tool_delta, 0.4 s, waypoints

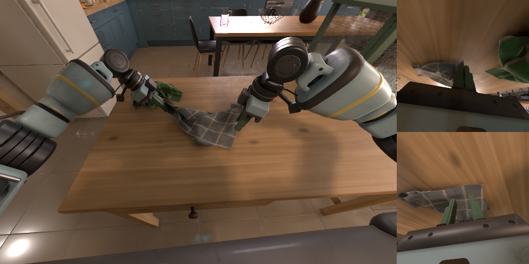R 137 317 305, -22 97 7, -32 0 -95, 30. L -142 350 433, 57 82 4, -8 1 100, 2. Base. Head -5 50. Camera 1193, 0 77 64, 100 0 0

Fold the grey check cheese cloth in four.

R493537526500502501500 L500500500500500500498 B500500500 E500499
